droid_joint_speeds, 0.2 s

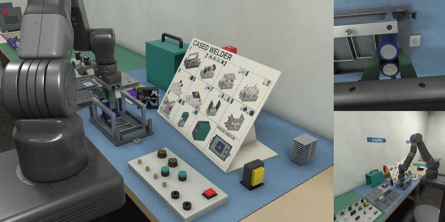R joints -58 47 103 -1 30 58, 343 322 863, 1 0 -100, -2 100 0, 27. Torso joints 511. Base. Camera -75 -642 1339, 51 74 -44, 83 -56 0

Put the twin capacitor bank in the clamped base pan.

[0.01, 0.09, 0.00, 0.00, -0.09, 0.00, 1.00, 0.000, 0.000, 0.000, 0.00]
